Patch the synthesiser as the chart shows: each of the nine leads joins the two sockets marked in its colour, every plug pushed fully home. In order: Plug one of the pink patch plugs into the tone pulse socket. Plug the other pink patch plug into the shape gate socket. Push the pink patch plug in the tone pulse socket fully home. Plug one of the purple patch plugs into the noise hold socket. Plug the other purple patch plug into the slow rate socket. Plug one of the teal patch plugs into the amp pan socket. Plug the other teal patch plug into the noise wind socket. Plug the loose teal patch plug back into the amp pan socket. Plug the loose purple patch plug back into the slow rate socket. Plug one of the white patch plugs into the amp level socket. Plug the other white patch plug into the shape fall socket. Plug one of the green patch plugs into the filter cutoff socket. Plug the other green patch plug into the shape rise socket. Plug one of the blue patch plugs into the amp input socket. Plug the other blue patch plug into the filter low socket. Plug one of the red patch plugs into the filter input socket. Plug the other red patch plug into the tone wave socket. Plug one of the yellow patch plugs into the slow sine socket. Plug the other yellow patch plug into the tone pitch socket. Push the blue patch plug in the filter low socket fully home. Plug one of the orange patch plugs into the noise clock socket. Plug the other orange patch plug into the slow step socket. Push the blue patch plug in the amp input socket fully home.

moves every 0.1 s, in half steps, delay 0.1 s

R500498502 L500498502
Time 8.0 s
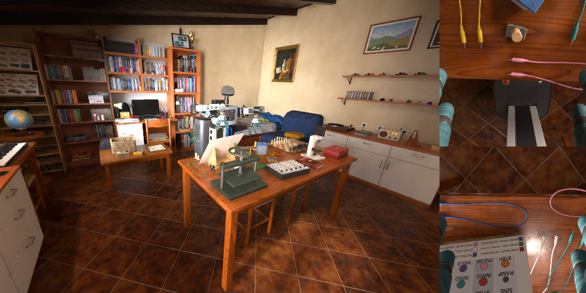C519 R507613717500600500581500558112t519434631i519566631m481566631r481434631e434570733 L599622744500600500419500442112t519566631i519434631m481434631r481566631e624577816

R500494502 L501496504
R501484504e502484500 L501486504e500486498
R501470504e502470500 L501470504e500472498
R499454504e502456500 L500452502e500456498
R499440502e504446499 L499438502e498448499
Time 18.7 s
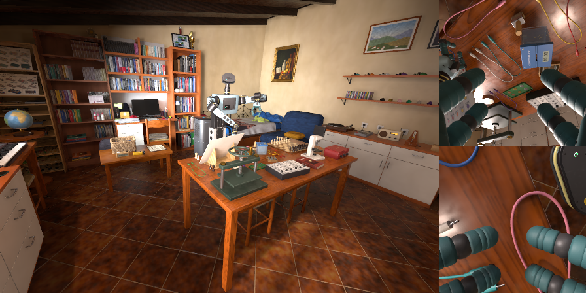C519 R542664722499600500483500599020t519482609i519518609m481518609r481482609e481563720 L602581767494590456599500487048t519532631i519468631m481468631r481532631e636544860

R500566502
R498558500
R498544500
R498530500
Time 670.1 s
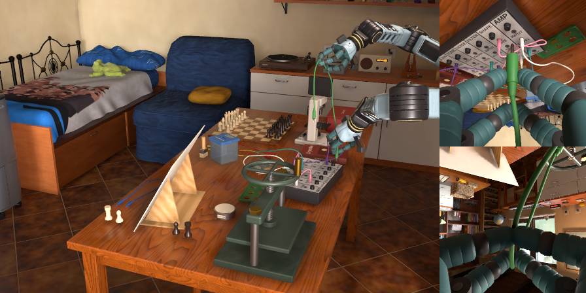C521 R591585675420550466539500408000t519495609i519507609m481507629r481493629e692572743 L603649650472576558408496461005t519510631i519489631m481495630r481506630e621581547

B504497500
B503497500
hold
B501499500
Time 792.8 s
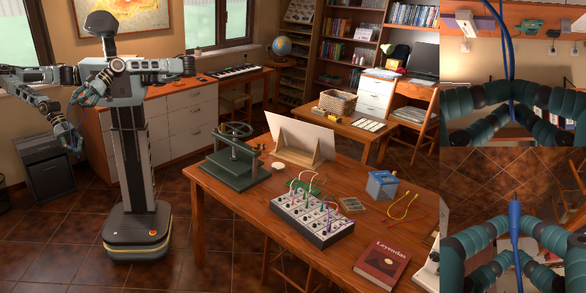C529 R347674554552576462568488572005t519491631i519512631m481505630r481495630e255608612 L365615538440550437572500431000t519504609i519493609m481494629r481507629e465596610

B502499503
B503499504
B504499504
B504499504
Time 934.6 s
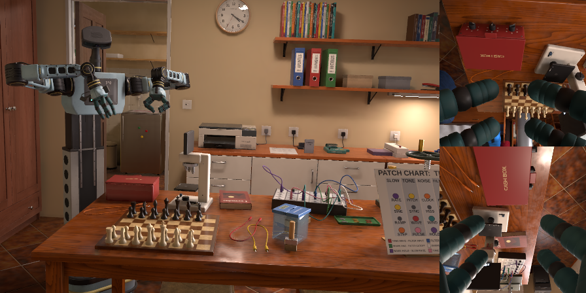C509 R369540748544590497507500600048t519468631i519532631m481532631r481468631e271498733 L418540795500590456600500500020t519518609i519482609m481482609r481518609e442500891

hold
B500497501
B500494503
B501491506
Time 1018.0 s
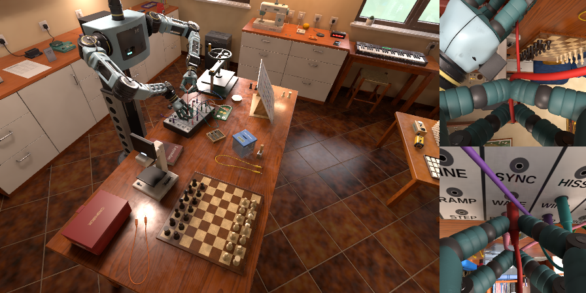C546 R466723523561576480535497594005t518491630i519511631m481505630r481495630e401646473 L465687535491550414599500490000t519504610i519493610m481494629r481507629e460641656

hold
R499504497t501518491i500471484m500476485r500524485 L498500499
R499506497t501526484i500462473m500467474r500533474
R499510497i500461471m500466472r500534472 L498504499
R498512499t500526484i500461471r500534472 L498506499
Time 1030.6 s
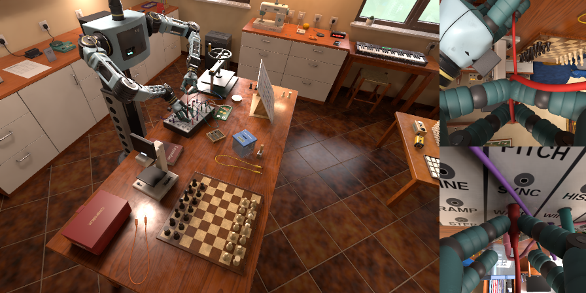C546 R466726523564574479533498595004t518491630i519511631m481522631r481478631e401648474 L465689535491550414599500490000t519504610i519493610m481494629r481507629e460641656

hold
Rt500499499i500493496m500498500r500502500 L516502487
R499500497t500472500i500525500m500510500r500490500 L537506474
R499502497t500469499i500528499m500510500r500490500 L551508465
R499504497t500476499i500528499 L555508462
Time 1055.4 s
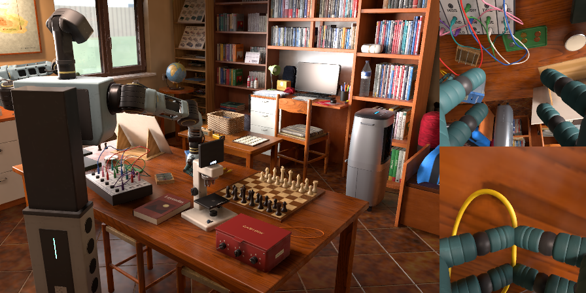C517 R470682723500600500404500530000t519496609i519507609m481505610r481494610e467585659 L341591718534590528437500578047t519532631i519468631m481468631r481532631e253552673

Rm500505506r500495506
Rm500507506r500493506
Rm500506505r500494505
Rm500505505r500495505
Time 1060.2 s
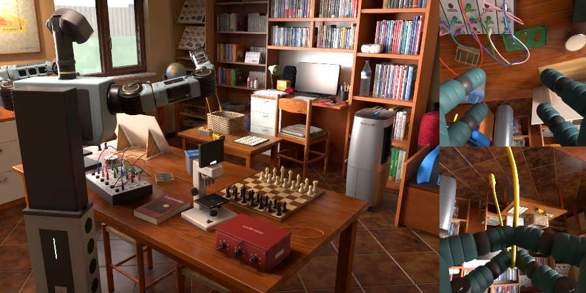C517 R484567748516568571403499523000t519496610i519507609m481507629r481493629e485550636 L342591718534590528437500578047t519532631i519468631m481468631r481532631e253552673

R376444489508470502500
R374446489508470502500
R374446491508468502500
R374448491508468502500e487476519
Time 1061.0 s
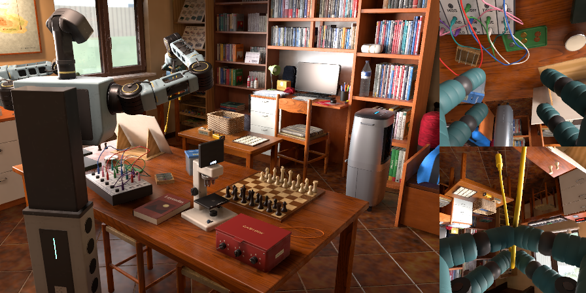C517 R443549746490561578401497489000t519496610i519507609m481507629r481493629e482544640 L341591718534590528437500578047t519532631i519468631m481468631r481532631e253552673

R370468491508468502500 L508508502502500498500
R368474491508466502500e472480537 L520520509504500494500
R366478490508468502500e470480537 L543542520510502488500
R366480488510468502500e468480539 L563562531515504483500
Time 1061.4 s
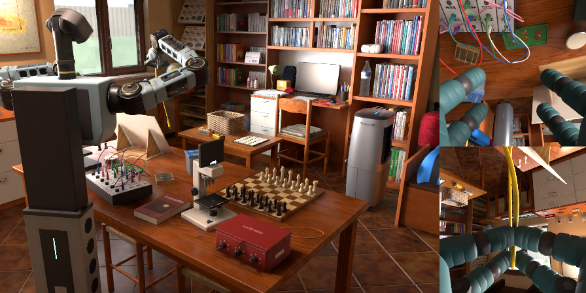C517 R420543745475558578404497471000t519496610i519507609m481507629r481493629e479541646 L343593719536589529437500578047t519532631i519468631m481468631r481532631e253553674

R366480488510468502500e464484543 L579576537517504479500
R368480489510466502500e460486546 L582582539517504477500
R368480489508466502500e454486548 L575572533517502479500
R372480491508468502500e452488548 L559556524515502483500
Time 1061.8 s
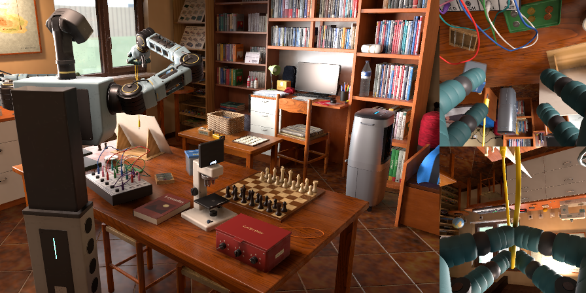C517 R398540743460554574411498454000t519496609i519507609m481507629r481493629e473538652 L356606726546582535439500579048t519532631i519468631m481468631r481532631e258557680

R388482491508472502500e454490542 L535534513
R412486490508478502500
R446490492
hold
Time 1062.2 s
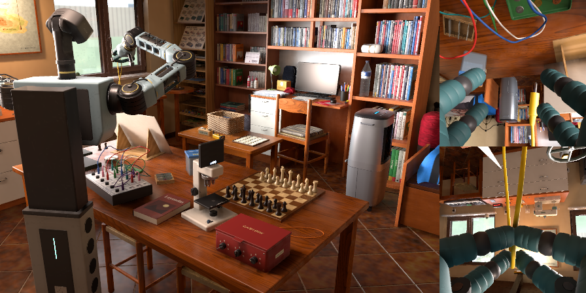C517 R379537742449551569419500441000t519496609i519507609m481507629r481493629e465535659 L362611729551577539439500579048t519532631i519468631m481468631r481532631e262562683

hold
hold
R502500498
hold
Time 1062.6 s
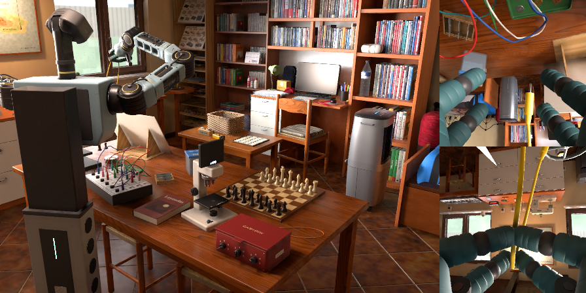C517 R377537742448550569420500440000t519496609i519507609m481507629r481493629e464535660 L363611729551577539439500579048t519532631i519468631m481468631r481532631e262562683

hold
hold
hold
hold
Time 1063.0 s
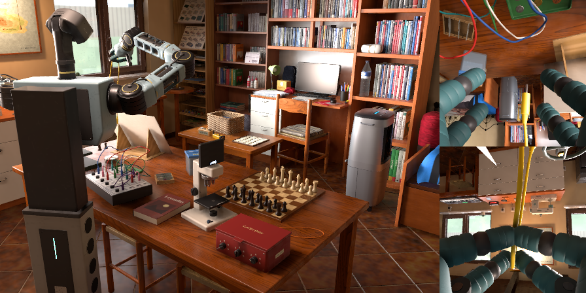C517 R377537742448550569420500440000t519496609i519507609m481507629r481493629e464535660 L362611729551577539439500579048t519532631i519468631m481468631r481532631e262562683

hold
hold
hold
hold
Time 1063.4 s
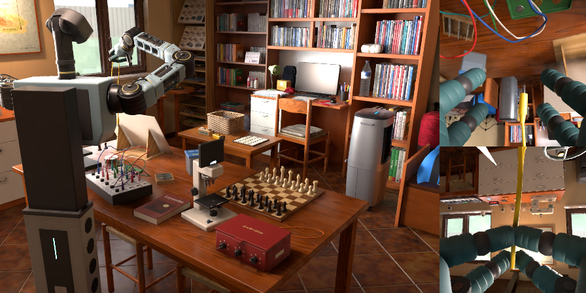C517 R377537742448550569420500440000t519496609i519507609m481507629r481493629e464535660 L362611729551577539439500579048t519532631i519468631m481468631r481532631e262562683

hold
hold
hold
hold
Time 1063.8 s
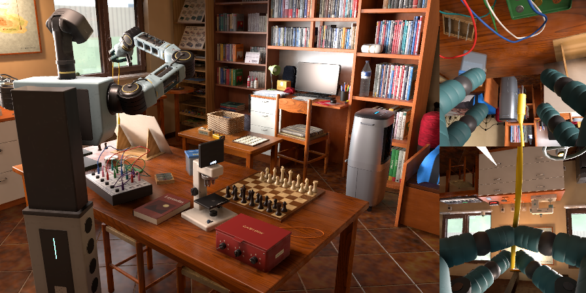C517 R377537742448550569420500440000t519496609i519507609m481507629r481493629e464535660 L362611729551577539439500579048t519532631i519468631m481468631r481532631e262562683

hold
hold
hold
hold
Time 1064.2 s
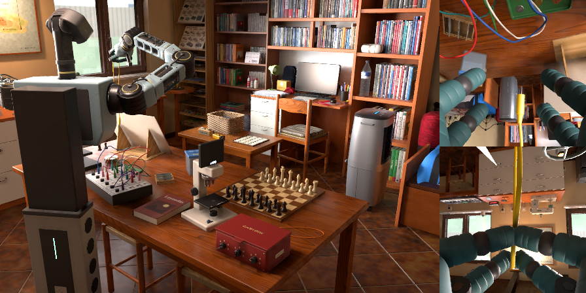C517 R377537742448550569420500440000t519496609i519507609m481507629r481493629e464535660 L362611729551577539439500579048t519532631i519468631m481468631r481532631e262562683

hold
hold
hold
hold
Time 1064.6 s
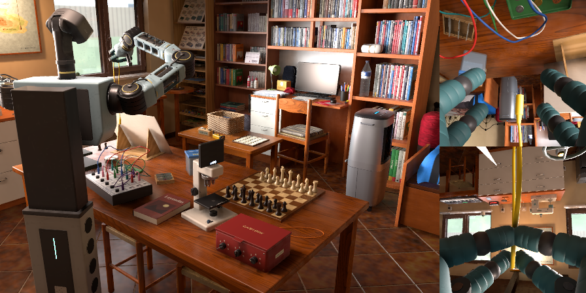C517 R377537742448550569420500440000t519496609i519507609m481507629r481493629e464535660 L362611729551577539439500579048t519532631i519468631m481468631r481532631e262562683

hold
hold
hold
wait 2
L515490517504500502500t500495500i500506500m500505500r500495500
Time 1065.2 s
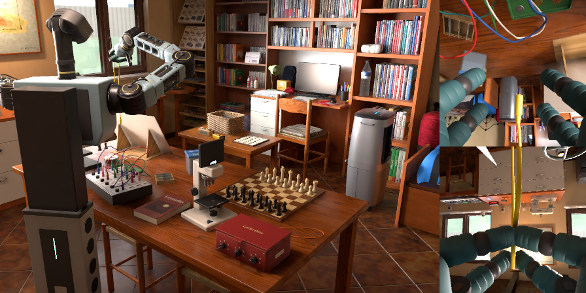C517 R377537742448550569420500440000t519496609i519507609m481507629r481493629e464535660 L362611729551577539439500579048t519532631i519468631m481468631r481532631e262562683

L532482537508502506500
L546478548508502506500t500495500m500505500r500495500
L552484548506500506500t500495500i500506500m500505500r500494500
L552490544t500495500m500505500r500495500
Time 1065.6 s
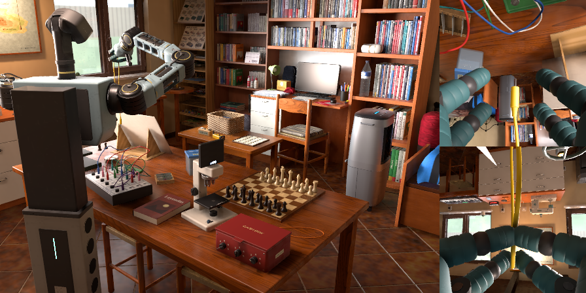C517 R377537742448550569420500440000t519496609i519507609m481507629r481493629e464535660 L366609734549577541440496580038t519527631i519473632m481472631r481527631e267561687

R500498496500498500500 L550494538t500499500i500503500m500502500r500498500
L543496530t500492498i500513496m500512497r500487496
L535496523t500499500i500502500m500501500r500498500
Lt500493498i500510497m500510497r500489497
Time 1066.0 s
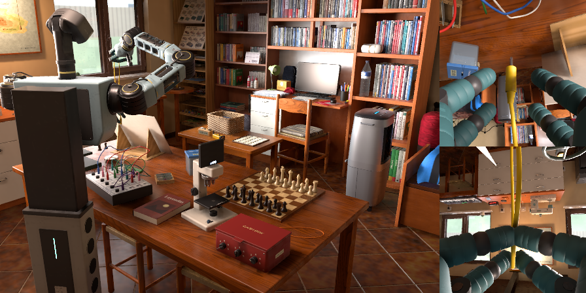C517 R378537742447550569421500439000t519496609i519507609m481507629r481493629e464535660 L375608741548577542440494580027t519522631i519479631m481478631r481522631e277561692

L510498504t500502501i500495501m500497501r500504501
hold
hold
hold
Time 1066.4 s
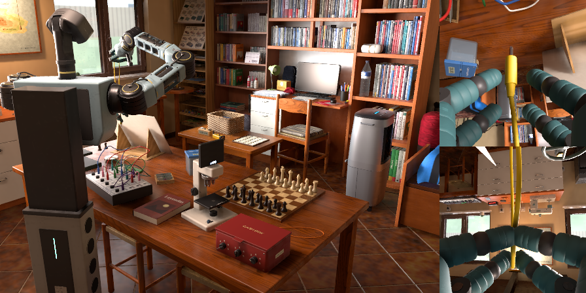C517 R378537742447550569421500439000t519496609i519507609m481507629r481493629e464535660 L378608743548577542440494579023t519520631i519481630m481481630r481519630e280561693

hold
L502500500
L504500500
hold
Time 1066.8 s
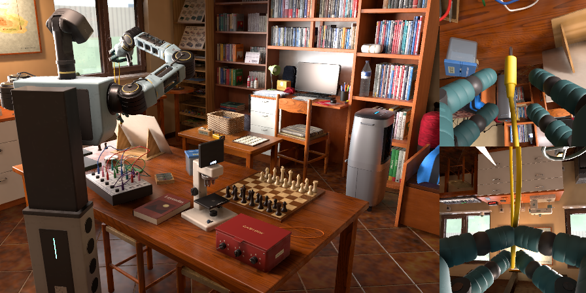C517 R378537742447550569421500439000t519496609i519507609m481507629r481493629e464535660 L378608743548577542439494579027t519522631i519478631m481478631r481521631e280561693

L502498498
hold
hold
Lt500495500i500504500m500504500r500496500
hold
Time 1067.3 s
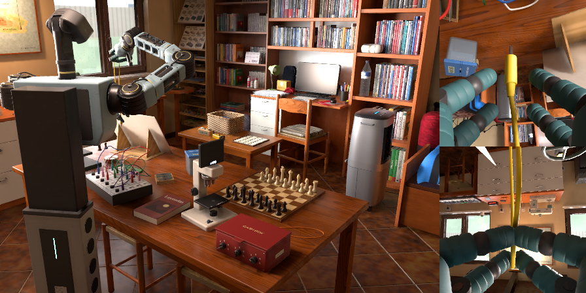C517 R378537742447550569421500439000t519496609i519507609m481507629r481493629e464535660 L378608743548577542439494579027t519521631i519478631m481478631r481521631e280561694

L500498496t500495500i500504500m500504500r500496500
Lt500495500i500504500m500504500r500496500
Lt500495500i500504500m500504500r500496500
Lt500495500i500504500m500504500r500496500
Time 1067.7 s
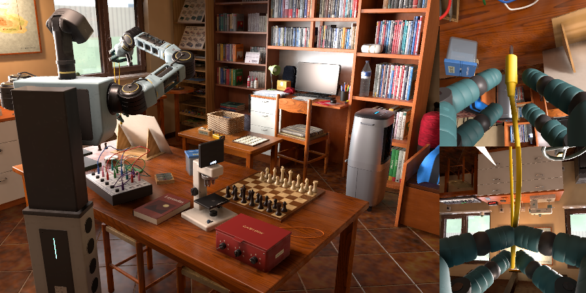C517 R378537742447550569421500439000t519496609i519507609m481507629r481493629e464535660 L378608743548577542439494579015t519515631i519483631m481483631r481516631e280561694

L500500498t500495500i500504500m500504500r500496500
Lt500495500i500504500m500504500r500496500
Lt500497500i500502500m500504500r500496500
Lt500500499i500499500m500504501r500496501
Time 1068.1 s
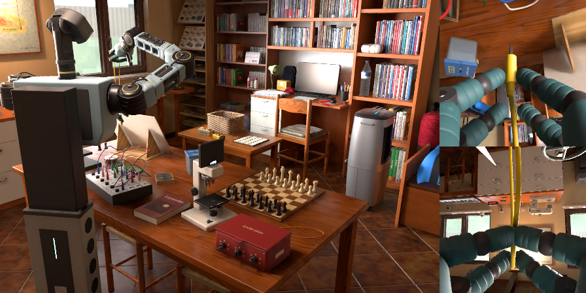C517 R378537742447550569421500439000t519496609i519507609m481507629r481493629e464535660 L378608743548577542439494579008t519510632i519486631m481488631r481512631e280561694

Lt500501499m500504500r500496500
Li500500499m500505500r500495500
Lt500499500i500502500m500502500r500499500
Lt500493498i500511496m500509496r500492496
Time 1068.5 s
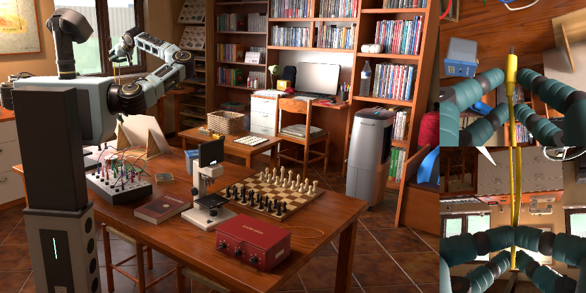C517 R378537742447550569421500439000t519496609i519507609m481507629r481493629e464535660 L378608743548577542439494579010t519511631i519485631m481492631r481507631e280561694

Lt500487495i500520492m500517491r500483491
Lt500485492i500524488m500522487r500478487
hold
Lt500485493i500524488
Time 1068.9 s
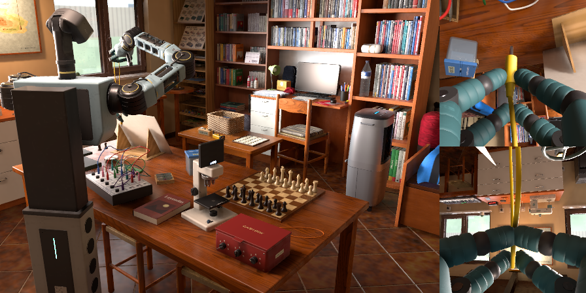C517 R378537742447550569421500439000t519496609i519507609m481507629r481493629e464535660 L378608743548577542439494579004t519508630i519487631m481495630r481505630e280561694

Lt500486493
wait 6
L498498496
R496500502 L489492488e490488496
R494500508 L471486475
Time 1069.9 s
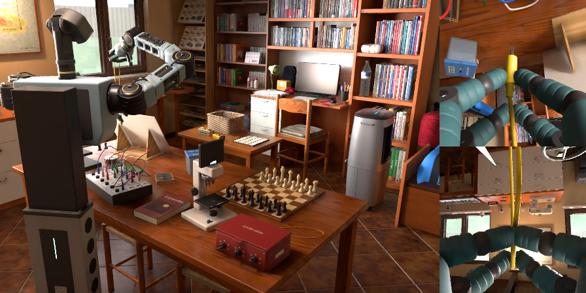C517 R378537742447550569421500439000t519496609i519507609m481507629r481493629e464535660 L378608743548577542439494579004t519508630i519487631m481495630r481505630e280561694

R489500518 L450476460
R487498523 L432470447
R485498527 L420464439
R485498529 L415462434
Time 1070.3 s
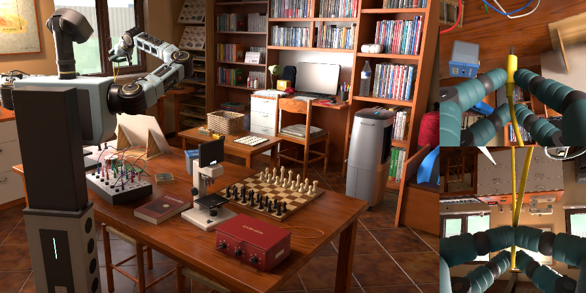C517 R376537746447550569421500439000t519496609i519507609m481507629r481493629e462535662 L370604737548577543439494579004t519508630i519487631m481495630r481505630e273559690

R487498525 L422466439
R489498522 L436472447
R493498514 L457480464
R498500508 L477488479
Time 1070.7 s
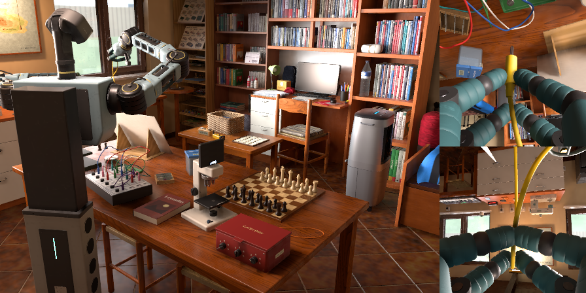C517 R374537750447550568421500439000t519496609i519507609m481507629r481493629e458536665 L357599727548577543439494579004t519508630i519487631m481495630r481505630e259557681

hold
hold
hold
hold
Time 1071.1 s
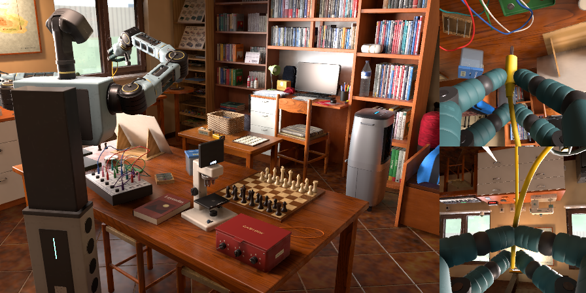C517 R373537751447550569421500439000t519496609i519507609m481507629r481493629e457536666 L355598726548577542439494579004t519508630i519487631m481495630r481505630e257557678

hold
hold
hold
hold
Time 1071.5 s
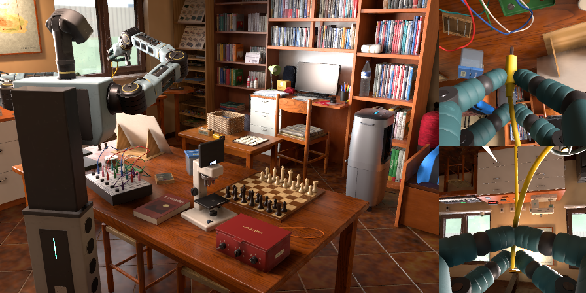C517 R373537751447550569421500439000t519496609i519507609m481507629r481493629e457536666 L355598726548577542439494579004t519508630i519487631m481495630r481505630e257557678

hold
hold
hold
hold
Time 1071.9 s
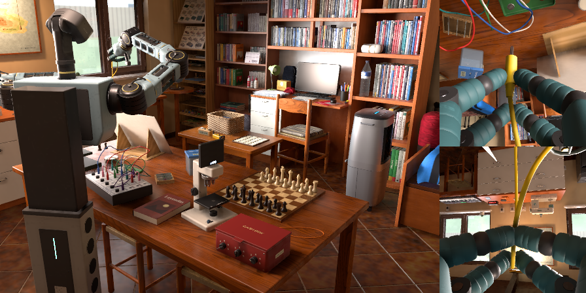C517 R373537751447550569421500439000t519496609i519507609m481507629r481493629e457536666 L355598726548577542439494579004t519508630i519487631m481495630r481505630e257557678

hold
hold
hold
hold
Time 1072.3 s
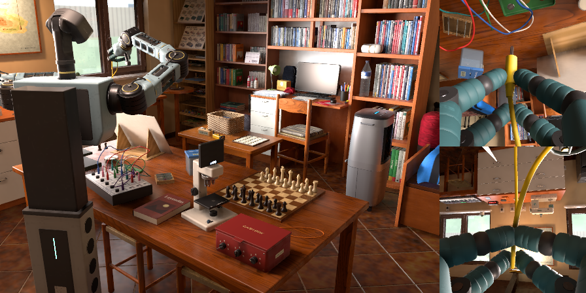C517 R373537751447550569421500439000t519496609i519507609m481507629r481493629e457536666 L355598726548577542439494579004t519508630i519487631m481495630r481505630e257557678

hold
B497503495
B491509484
B484518470
L496496492 B478525457
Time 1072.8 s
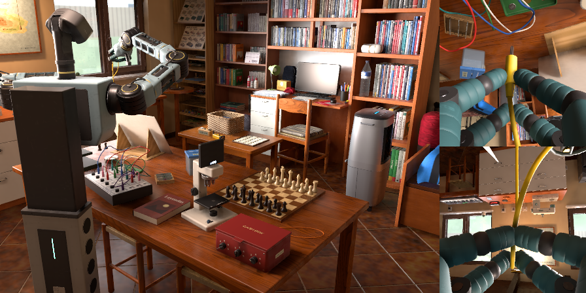C517 R375538751448550570419500441000t519496609i519507609m481507629r481493629e456536663 L357598725548577541441494581004t519508630i519487631m481495630r481505630e256557679

B473532446
B468538436
B465543429
B463545425
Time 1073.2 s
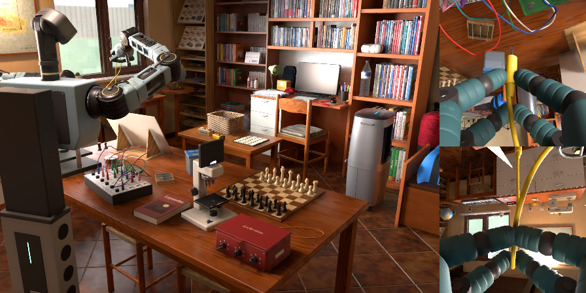C517 R382537737460550577411500454000t519496609i519507609m481507629r481493629e450536639 L360598715554577533454494589004t519508630i519487631m481495630r481505630e254557685

B462546424
B463545425
B465543429
B468539435
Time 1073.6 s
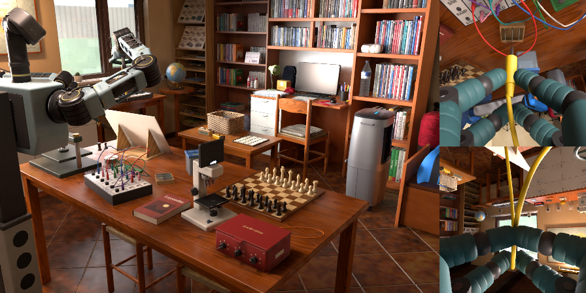C517 R389537717478550584403500474000t519496609i519507609m481507629r481493629e433536606 L363598700560577520475494597004t519508630i519487631m481495630r481505630e253557695

R502500500 B471533444
B477526454
B483519467
B490511481
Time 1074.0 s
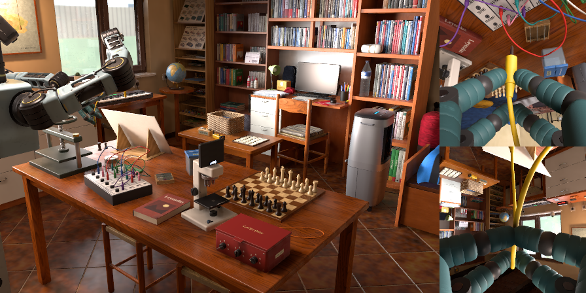C517 R391537701492550586400500491000t519496609i519507609m481507629r481493629e416536584 L362598689563577510491494599004t519508630i519487631m481495630r481505630e254557702

hold
hold
hold
hold
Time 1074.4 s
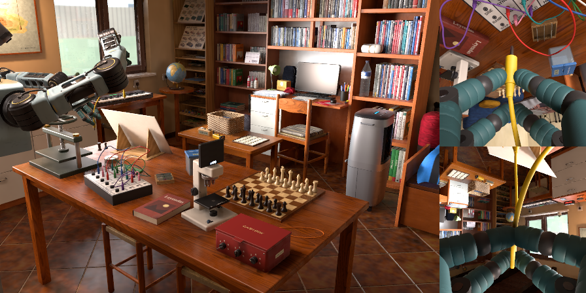C517 R392537698495550586400500495000t519496609i519507609m481507629r481493629e413536580 L363598687563577508495494600004t519508630i519487631m481495630r481505630e255557703

hold
hold
Lt500486494i500524487
hold
